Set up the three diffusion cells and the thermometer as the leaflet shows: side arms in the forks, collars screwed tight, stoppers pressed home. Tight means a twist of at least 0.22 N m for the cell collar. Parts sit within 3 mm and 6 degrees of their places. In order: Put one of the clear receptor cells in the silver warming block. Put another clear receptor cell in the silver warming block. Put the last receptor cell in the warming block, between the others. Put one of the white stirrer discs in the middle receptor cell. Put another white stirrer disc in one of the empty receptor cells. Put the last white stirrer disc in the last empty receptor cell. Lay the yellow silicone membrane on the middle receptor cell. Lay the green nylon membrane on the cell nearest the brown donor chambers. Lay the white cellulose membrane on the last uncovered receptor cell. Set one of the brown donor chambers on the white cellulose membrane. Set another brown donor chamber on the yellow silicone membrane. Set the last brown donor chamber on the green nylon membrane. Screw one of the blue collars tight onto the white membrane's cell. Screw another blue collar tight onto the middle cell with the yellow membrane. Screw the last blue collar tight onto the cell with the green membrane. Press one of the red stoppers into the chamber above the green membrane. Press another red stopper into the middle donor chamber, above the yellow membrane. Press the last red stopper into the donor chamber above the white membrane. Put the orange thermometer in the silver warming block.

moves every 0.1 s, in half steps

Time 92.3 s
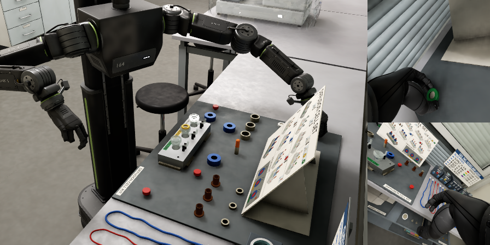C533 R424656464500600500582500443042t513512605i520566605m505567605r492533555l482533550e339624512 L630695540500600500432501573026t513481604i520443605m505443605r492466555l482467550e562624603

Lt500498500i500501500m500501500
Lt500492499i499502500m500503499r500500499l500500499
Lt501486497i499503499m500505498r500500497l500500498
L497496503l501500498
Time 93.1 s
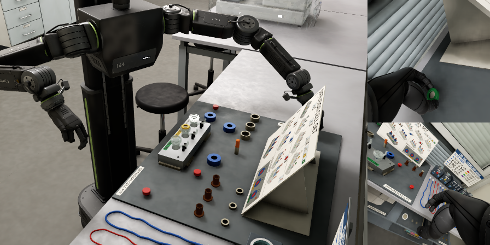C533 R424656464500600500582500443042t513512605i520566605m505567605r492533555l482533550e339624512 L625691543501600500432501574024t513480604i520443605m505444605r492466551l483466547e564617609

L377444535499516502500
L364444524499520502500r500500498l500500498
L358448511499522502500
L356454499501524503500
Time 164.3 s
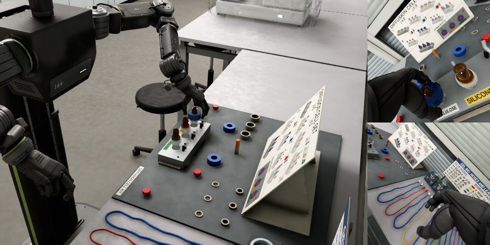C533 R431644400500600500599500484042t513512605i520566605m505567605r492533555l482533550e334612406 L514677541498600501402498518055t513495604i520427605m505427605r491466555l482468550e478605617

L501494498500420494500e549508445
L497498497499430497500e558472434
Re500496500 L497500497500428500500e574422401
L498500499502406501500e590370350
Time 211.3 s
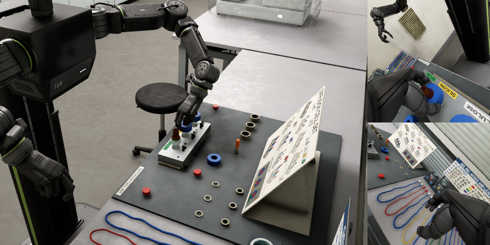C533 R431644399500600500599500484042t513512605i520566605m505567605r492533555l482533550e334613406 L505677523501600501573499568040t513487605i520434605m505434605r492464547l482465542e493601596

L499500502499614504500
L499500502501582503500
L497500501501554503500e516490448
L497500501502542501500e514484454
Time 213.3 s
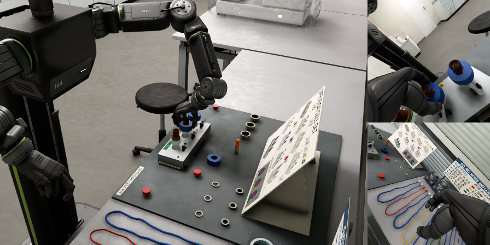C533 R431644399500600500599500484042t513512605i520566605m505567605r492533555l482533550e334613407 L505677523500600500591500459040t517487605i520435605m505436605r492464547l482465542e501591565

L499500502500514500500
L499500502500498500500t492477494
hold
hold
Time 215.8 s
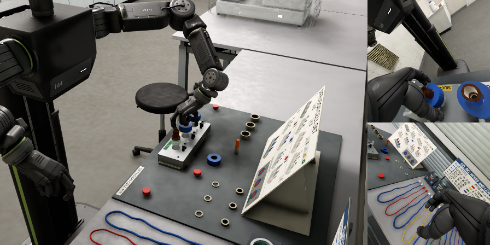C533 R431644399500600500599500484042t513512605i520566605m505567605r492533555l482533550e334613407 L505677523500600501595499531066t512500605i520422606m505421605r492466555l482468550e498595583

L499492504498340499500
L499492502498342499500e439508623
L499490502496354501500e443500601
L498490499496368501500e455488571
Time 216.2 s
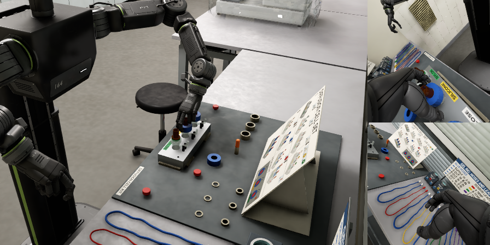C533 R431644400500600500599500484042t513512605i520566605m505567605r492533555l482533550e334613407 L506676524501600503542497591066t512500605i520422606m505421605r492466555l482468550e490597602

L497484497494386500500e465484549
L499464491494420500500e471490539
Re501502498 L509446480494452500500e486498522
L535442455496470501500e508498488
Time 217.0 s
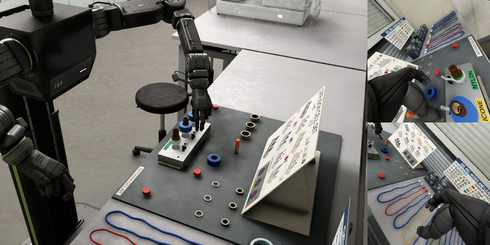C533 R431644399500600500599500484042t513512605i520566605m505567605r492533555l482533550e334612406 L517668512499600500480500598066t512500605i520422606m505421605r492466555l482468550e492594599

L584560409499472497500
L567570424499478497500
L550572444499484497500
L529560468
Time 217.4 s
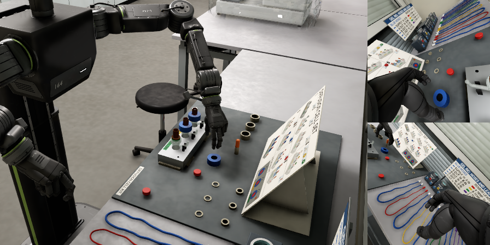C533 R431644399500600500599500484042t513512605i520566605m505567605r492533555l482533550e334613407 L528678499499600500468500595066t512500605i520422606m505421605r492466555l482468550e498599583

L514542486
L505524498
hold
hold
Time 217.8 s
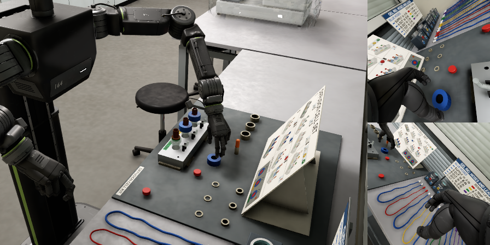C533 R431644399500600500599500484042t513512605i520566605m505567605r492533555l482533550e334613407 L530683497500600500466500594066t512500605i520422606m505421605r492466555l482468550e499602579

hold
hold
L497502501t500501500i500499500
L499514502t500497500i500504500m500505500
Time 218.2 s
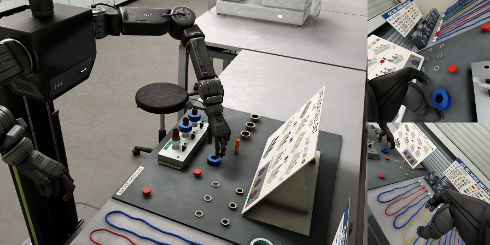C533 R431644399500600500599500484042t513512605i520566605m505567605r492533555l482533550e334613407 L530683497500600500466500594067t512500605i520422606m505421605r492466555l482468550e499602579

L500530500i500504500
L500542500m500505500
L500550500t500497500i500502500
L499546502t500498500i500501500e500522481
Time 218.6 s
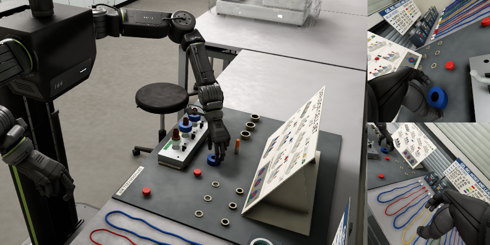C533 R431644399500600500599500484042t513512605i520566605m505567605r492533555l482533550e334613407 L530690497500600500466500594058t513496605i520426606m505426605r492466555l482468550e499605577

Re503498499 L499540504t500491500i500504500m500505499r500500498l500499499
L499524502t500501500i500499500m500501500r500501500l500499500
Lt500492500i500504500m500504500r500500499
L499504502t500503500i500499500m500498501r500500501l500500501
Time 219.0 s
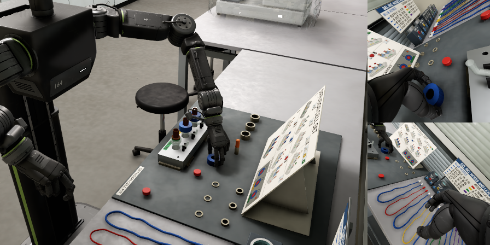C533 R431644399500600500599500484042t513512605i520566605m505567605r492533555l482533550e334612407 L530694497500600500466500594050t513491605i520428606m505429605r492466555l482467550e499608575

Lm500498500
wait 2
Lt500499500i500501500m500503500
Lt500497500i500504500m500505500
Lm500505500
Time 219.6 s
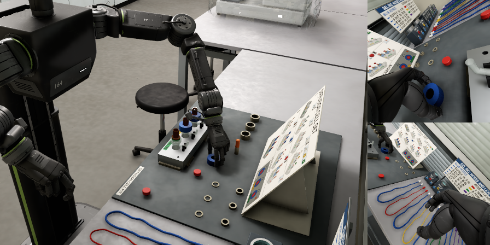C533 R431644399500600500599500484042t513512605i520566605m505567605r492533555l482533550e334613407 L530694497500600500466500594052t513494605i520428606m505429605r492466555l482467550e499608575

Li500504500m500505500
Lt500497500i500504500m500505500
Li500505500m500505500
Lt500497500i500505500m500505500
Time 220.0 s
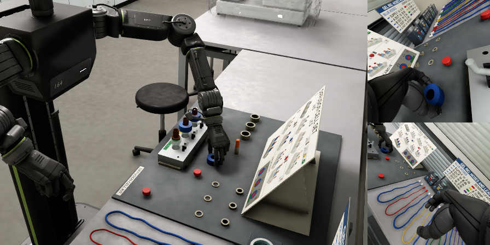C533 R431644399500600500599500484042t513512605i520566605m505567605r492533555l482533550e334613407 L530694497500600500466500594045t513491605i520434606m505435605r492466555l482467550e499608575

Lt500502500i500505500m500500499
Lt500501500i500501500m500501500
Lt500492499i500503499m500504499r500500499l500500499
Lt501482497i499507498m500508498r500500497l500500498
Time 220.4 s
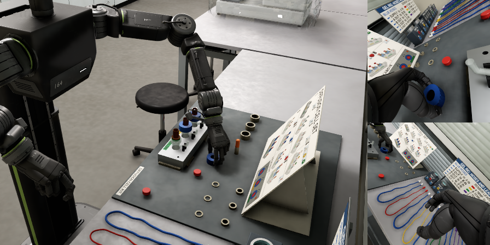C533 R431644399500600500599500484042t513512605i520566605m505567605r492533555l482533550e334613407 L530694497500600500466500594042t513491605i520436605m505437605r492466555l482467550e499608575

Lt502477496i499510498m500510497l501500498
L497496501500498500500l501500498
L495476502500494500500t501478496i499512498m499512497r500500498l501500498
L492452504500490500500r500500498
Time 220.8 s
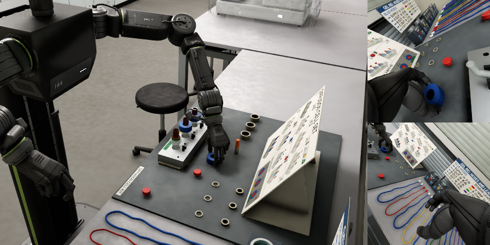C533 R431644399500600500599500484042t513512605i520566605m505567605r492533555l482533550e334613407 L530693497500600500465500594040t513490604i520437605m505437605r492466552l483467547e499608576

L483428505500478500500r500500498l500500498
L475416506500468500500
L465416509500458500500r499500498l500500498
L459420509501454498500
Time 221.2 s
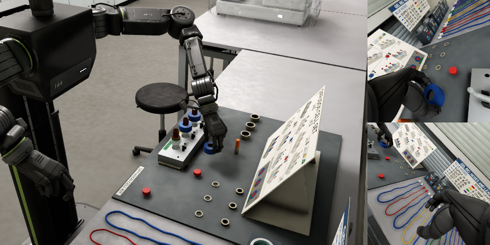C533 R431644399500600500599500484042t513512605i520566605m505567605r492533555l482533550e334613407 L527681498500600500450500587040t513490604i520437605m505438605r492466550l482467545e498603581

L454430511500450500500
L449436512500450500500r500499498l500499498e492486527
L447442513498450499500
L441448515498450499500
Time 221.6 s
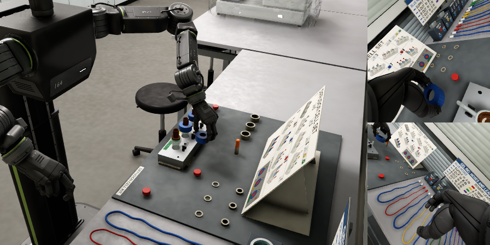C533 R431644399500600500599500484042t513512605i520566605m505567605r492533555l482533550e334612407 L519671499500600500430500571040t513490604i520437605m505438605r492465548l482466543e497601587

L437452516498450499500
L430456517500450500500
L423460519500452500500
L417466519502454501500e509486474
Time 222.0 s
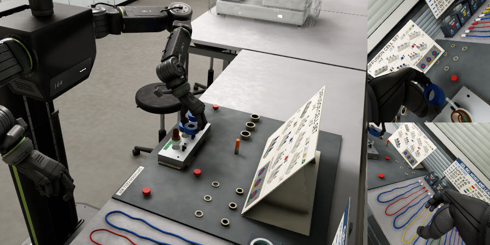C533 R431644399500600500599500484042t513512605i520566605m505567605r492533555l482533550e334612407 L509665502501600499414501550040t513490604i520437605m505438605r492465547l482466543e497601588

L416476521502460501500e512478466
L419488518502462501500e516458450
L438498512501442503500e519398399
L463502508501412503500e509348338
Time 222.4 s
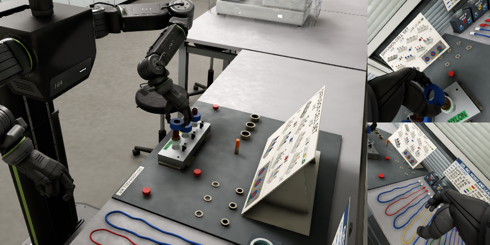C533 R431644400500600500599500484042t513512605i520566605m505567605r492533555l482533550e334613407 L497663504500600499404500528040t513490604i520437605m505438605r492465547l482466543e499596581

L487500508504386501500e489332305
L501498509504370499500r500499499l500499500e466350303
L505494510505362498500e448380320
L504494508503366497500e444414348
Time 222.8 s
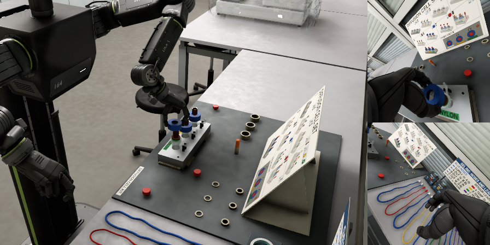C533 R431644399500600500599500484042t513512605i520566605m505567605r492533555l482533550e334613407 L497663504499600499406499465040t513490604i520437605m505438605r492465547l482465543e496573553

L502500507503400497500e453446388
L501506504503440499500
L499508502503472499500e481488457
L499506502
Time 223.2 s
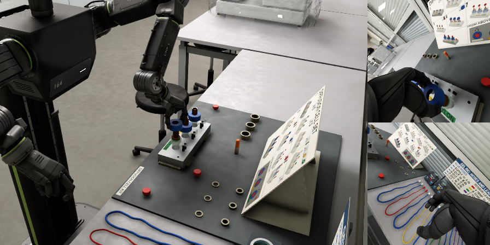C533 R431644399500600500599500484042t513512605i520566605m505567605r492533555l482533550e334613407 L497664504500600500424500435040t513490604i520437605m505438605r492464547l482465543e491566540

hold
hold
hold
hold
L501502504
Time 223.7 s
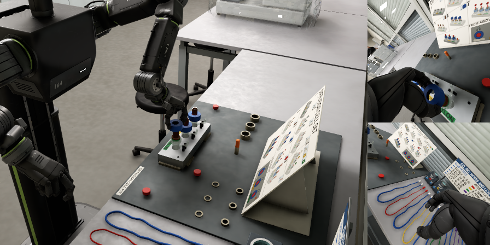C533 R431644399500600500599500484042t513512605i520566605m505567605r492533555l482533550e334613407 L497664504501600501424501435040t513490604i520437605m505438605r492464547l482465543e490566538

L502506505
L504510506
L503512503
L501514503
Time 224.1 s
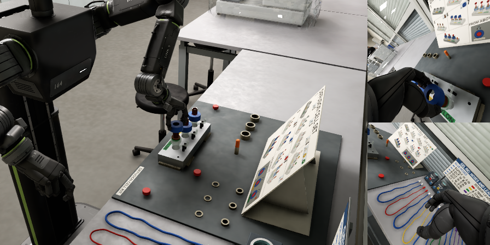C533 R431644399500600500599500484042t513512605i520566605m505567605r492533555l482533550e334613407 L497666505500600501424501435040t513490604i520437605m505438605r492464547l482465543e490567538

L499514502
L499516504
L499516504
L499516504
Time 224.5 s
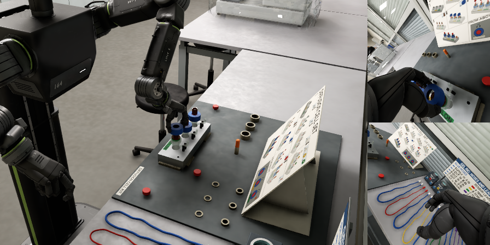C533 R431644399500600500599500484042t513512605i520566605m505567605r492533555l482533550e334613407 L497668505500600501424501435040t513490604i520437605m505438605r492464547l482465543e491569538

L499514502
L499514502
L497514501
L497516501
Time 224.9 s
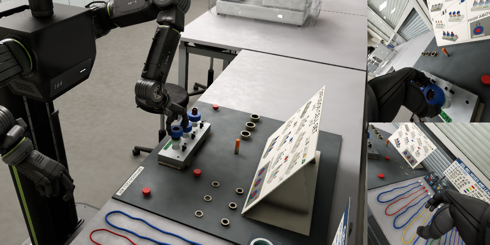C533 R431644399500600500599500484042t513512605i520566605m505567605r492533555l482533550e334613407 L497670505500600501424501435040t513490604i520437605m505438605r492464547l482465543e491571537

L499516502
L499516504
L499516504
L499516504
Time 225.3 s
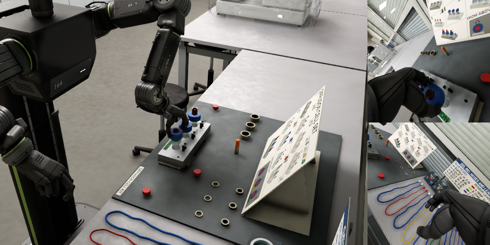C533 R431644399500600500599500484042t513512605i520566605m505567605r492533555l482533550e334613407 L497673505500600501424501435040t513490604i520437605m505438605r492464547l482465543e492573536

L499516502
L499514502
L499514502
hold
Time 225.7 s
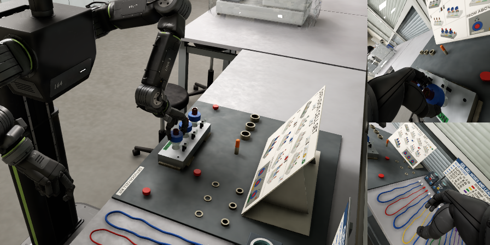C533 R431644399500600500599500484042t513512605i520566605m505567605r492533555l482533550e334613407 L497675505500600501424501435040t513490604i520437605m505438605r492464547l482465543e492575535

hold
L499498502
hold
hold
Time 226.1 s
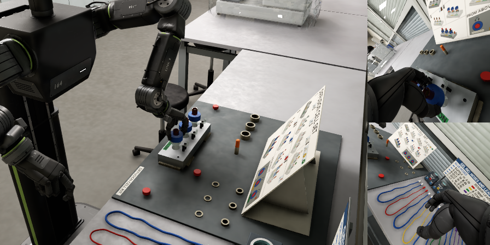C533 R431644399500600500599500484042t513512605i520566605m505567605r492533555l482533550e334613407 L498675505501600501424501435040t512490604i520437605m505438605r492464547l482465543e492575535

hold
Lt500478496i498512498m501512496r500499500
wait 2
L497500503500534500500t500476495
L497500503499578502500e519508549
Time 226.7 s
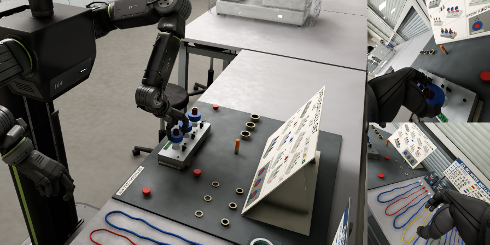C533 R431644399500600500599500484042t513512605i520566605m505567605r492533555l482533550e334613407 L498675505501600501423501436040t512490604i519437605m506438605r492464547l482465543e492575535

L497500501499620502500e527506580
L497500501499644502500e535518617
L496500501497654501500e535534651
L494502500497658501500t502476496e530550683
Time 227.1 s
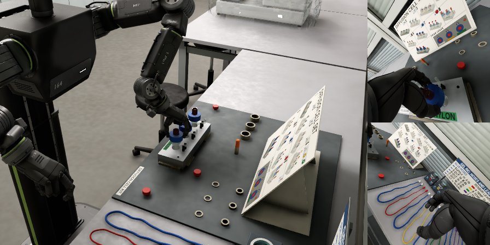C533 R431644399501600500599499484042t513512605i520566605m505567605r492533555l482533550e334613407 L498676505499600501400499497040t511490604i519437605m506437605r492464547l482465543e497576549

L494500500497660501500e515564701
L495500502498660499500e496564694
L494502504498662499500e483550666
L494502506498662499500e480514603
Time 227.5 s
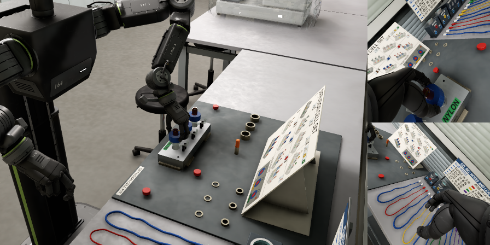C533 R431644400500600500599500484042t513512605i520566605m505567605r492533555l482533550e334613407 L497676504499600502430498572040t511489605i519437605m506437605r492464547l482465543e498584577

L495500507496638499500e484482543
L498500506494604500500t503478495i499513497m499514496e492470504
L501500504496572501500e498476489
L501500504497554501500e500486487
